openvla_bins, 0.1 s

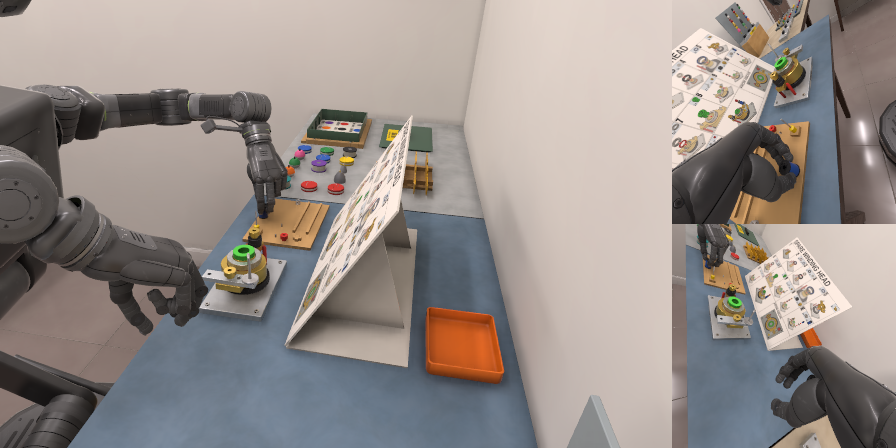R -204 109 540, -4 86 50, 82 -26 51, 22, tips 15 28 125, 24 65 125, 6 65 126, -10 40 66, -21 39 59. L -167 -42 1050, -3 87 50, -41 -47 78, 14, tips 15 -31 124, 24 -60 125, 6 -61 125, -10 -41 57, -21 -40 52. Base. Camera 533, 3 -87 -50

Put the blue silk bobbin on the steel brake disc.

128 128 128 128 128 128 58 128 128 128 128 128 128 128 128 128 128 128 128 128 128 128 129 124 124 128 128 128 1 128 128 128 128 128 128 128 128 128 128 128 128 128 128 128 128 128 128
